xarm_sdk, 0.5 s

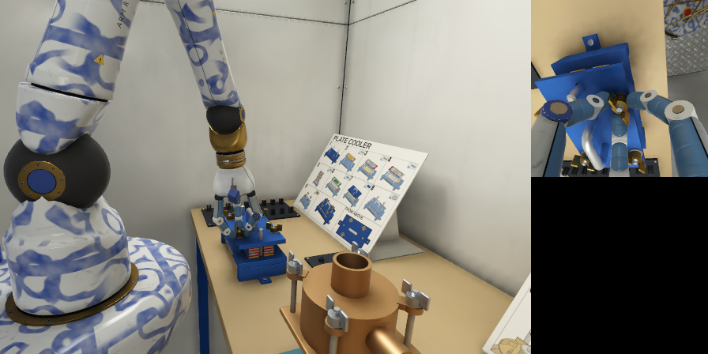R 372 80 950, 12 0 -99, -51 86 -6, 18, tips 0 -18 147, 15 9 146, -15 8 147. Base. Camera 53 -462 1232, 56 79 -25, 82 -57 2
arm.set_servo_cartesian([371.9, 79.7, 949.8, -176.3, 6.1, -149.1])
arm.set_gripper_position(110)
arm.move_thumb(0.0, -17.6, 146.9)
arm.move_index(15.0, 8.8, 146.4)
arm.move_middle(-14.6, 8.3, 147.0)
base.move(0.0, 0.0, 0.0)

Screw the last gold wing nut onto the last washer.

arm.set_servo_cartesian([372.1, 78.9, 949.0, -181.5, 7.1, -194.1])
arm.set_gripper_position(0)
arm.move_thumb(0.0, -4.9, 141.1)
arm.move_index(0.7, -0.1, 138.8)
arm.move_middle(0.4, -0.1, 138.3)
base.move(-0.1, 0.0, 0.0)
